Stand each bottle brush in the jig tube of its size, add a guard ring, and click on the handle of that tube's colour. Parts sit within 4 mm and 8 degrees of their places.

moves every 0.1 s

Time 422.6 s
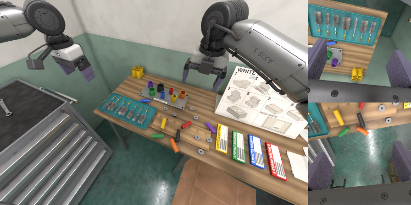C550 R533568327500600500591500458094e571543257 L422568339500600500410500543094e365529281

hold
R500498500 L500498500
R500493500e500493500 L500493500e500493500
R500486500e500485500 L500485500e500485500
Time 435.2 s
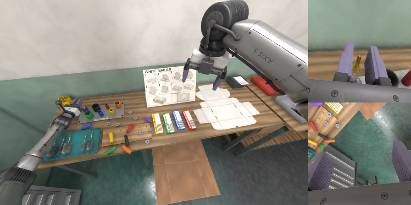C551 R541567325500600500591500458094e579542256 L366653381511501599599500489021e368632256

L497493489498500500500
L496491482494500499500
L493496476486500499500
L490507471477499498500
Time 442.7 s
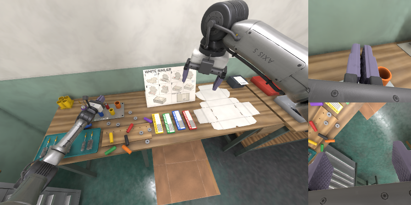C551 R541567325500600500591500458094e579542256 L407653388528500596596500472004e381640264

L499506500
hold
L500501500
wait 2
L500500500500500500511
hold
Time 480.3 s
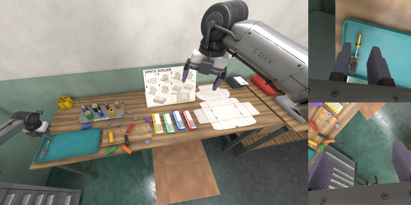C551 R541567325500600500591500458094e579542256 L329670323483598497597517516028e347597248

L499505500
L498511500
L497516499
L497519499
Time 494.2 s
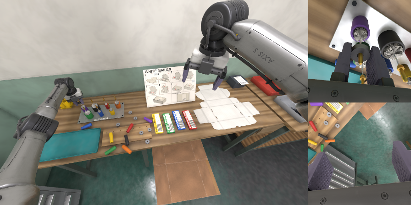C551 R541567325500600500591500458094e579542256 L366659378500600500587500550026e386603299

hold
hold
L500500500501500500511
hold
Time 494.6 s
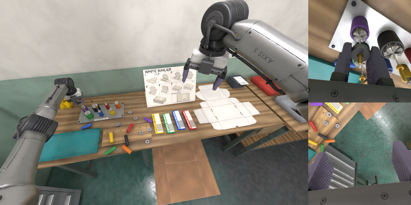C551 R541567325500600500591500458094e579542256 L366658378500600501587500550026e385604299

hold
hold
hold
hold
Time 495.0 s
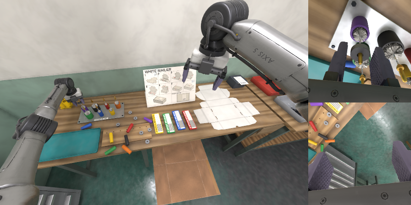C551 R541567325500600500591500458094e579542256 L366658378500600501587500550037e385604299

L500498500499500500506
L500494500
L500485501
L500474500
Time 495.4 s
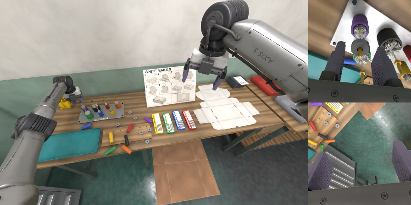C551 R541567325500600500591500458094e579542256 L366654378500600500587500550043e385602299

L501471499
L503477497
L512488490500502500500
L525500478500506500500
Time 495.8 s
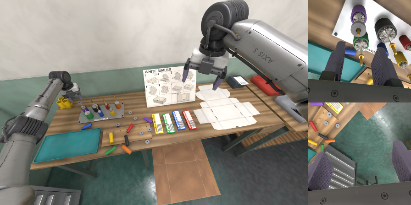C551 R541567326500600500591500458094e579542256 L370645375500600500588500547043e379601295

L537509468500509500500
L547513461500511500500
L552515461500512499500
L552517465499513499500e489509481
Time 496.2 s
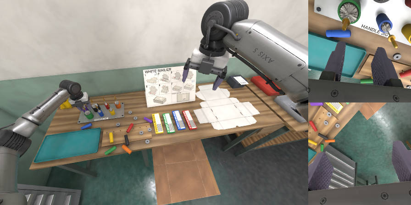C551 R541567325500600500591500458094e579542256 L390651359499600501595501532043e367605282

L550518471499513499500
L551519476500512499500
L549520483500512499500
L548522490499513499500
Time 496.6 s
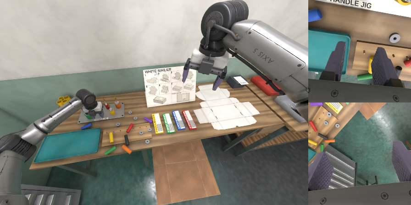C551 R541567325500600500591500458094e579542256 L412660350500600500599500513043e368611280

L547522496500512500500
L545522501500512500500
L539521503500511500500
L532518504500509499500
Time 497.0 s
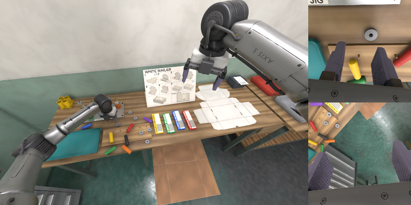C551 R541567325500600500591500458094e579542256 L430669350500600500600500496043e380621285

L522515504500506499500
L511511502500503500500
L503508501
L500506500
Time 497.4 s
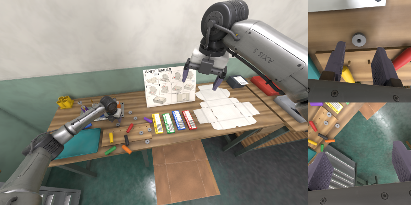C551 R541567325500600500591500458094e579542256 L435674351500600500600500492043e385625286

L500503500
hold
L500500500
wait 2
L499503500
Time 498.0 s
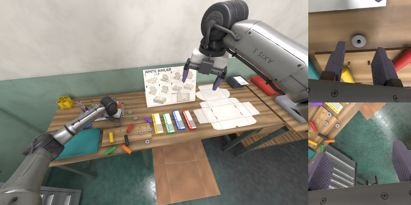C551 R541567325500600500591500458094e579542256 L435674351500600500600500492043e385625286

L499507500500501500500
L500513500
L500518500500500500500
L500521500
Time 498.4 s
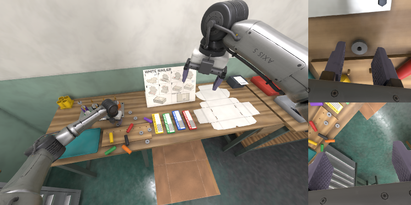C551 R541567325500600500591500458094e579542256 L435681351500600500600500491043e386627286

L500521500
L500515500
L500508500500500500463
L500503500
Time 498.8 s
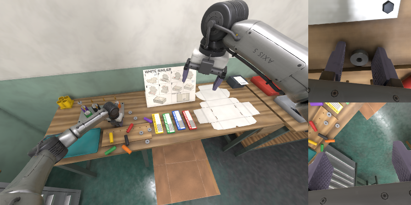C551 R541567325500600500591500458094e579542256 L435686351500600500600500491043e388629285

L500501500
hold
hold
hold
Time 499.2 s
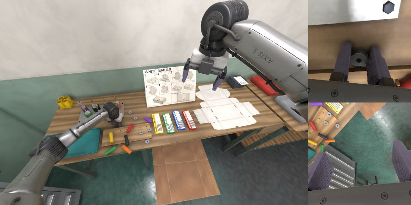C551 R541567325500600500591500458094e579542256 L435686351500600500600500491027e388629285

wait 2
L500500500500500500490
L500500500500500500490
L500499500500500500490
L500495500
L499488500
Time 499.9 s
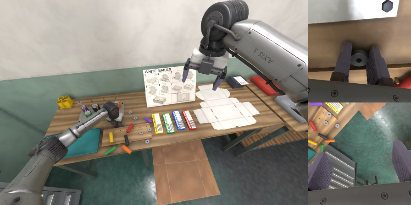C551 R541567325500600500591500458094e579542256 L435685351500600500600500491026e388629285

L497476499500499500500
L493465498500498500500e488489499
L483460496500495500500
L473462495500492500500
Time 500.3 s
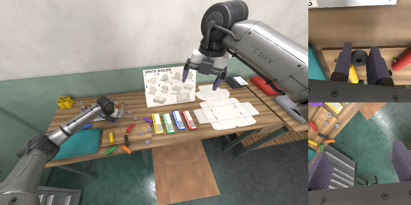C551 R541567325500600500591500458094e579542256 L429670350500600501600500497026e382624284

L466464498499490500500
L464466504499490500500
L462470514500490500500
L461474523500489500500
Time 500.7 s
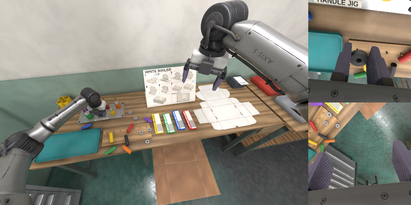C551 R541567325500600500591500458094e579542256 L413656353500600500599500513026e372614283

L459477534500489500500
L457480543500490501500
L460485547500491501500
L464489548501492501500
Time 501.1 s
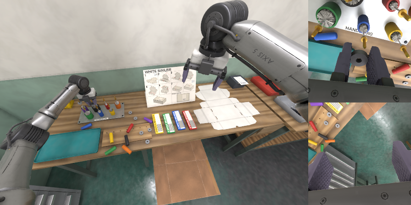C551 R541567325500600500591500458094e579542256 L397648369500600499597500526026e377608291

L469495543501493501500
L477503533501495501500
L486509521501497501500
L495509509
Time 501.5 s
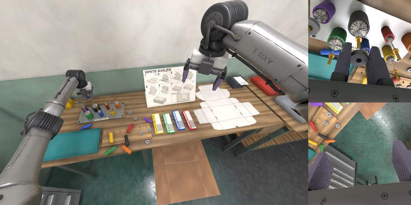C551 R541567325500600500591500458094e579542256 L386649384500600500594500534026e390603302

L499506502
L500503500
hold
hold
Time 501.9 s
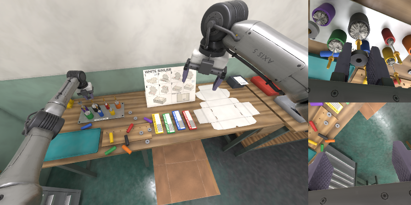C551 R541567325500600500591500458094e579542256 L386650384500600500594500534026e391603303

L500503501
L499506501
L500508500
L500508500
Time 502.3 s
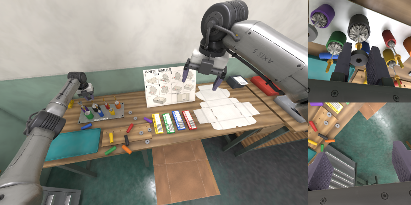C551 R541567325500600500591500458094e579542256 L386652385500600500594500534026e392604303

L500509500
L500510500
L500511500
L500510500
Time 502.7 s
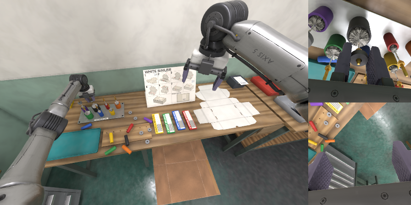C551 R541567325500600500591500458094e579542256 L386657385500600500594500534026e393605303

L500507500
L500504500
L500502500
hold
hold
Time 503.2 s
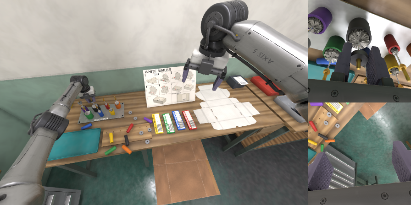C551 R541567325500600500591500458094e579542256 L386659385500600500594500534026e394606303

L500500500500500500511
hold
hold
hold
hold
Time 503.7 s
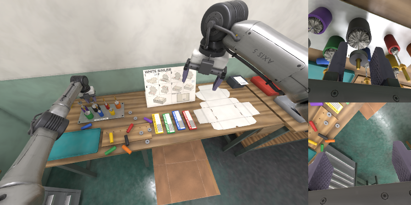C551 R541567325500600500591500458094e579542256 L386659385500600500594500534037e394606303

hold
L500497500500500500506
L500493500
L499485500
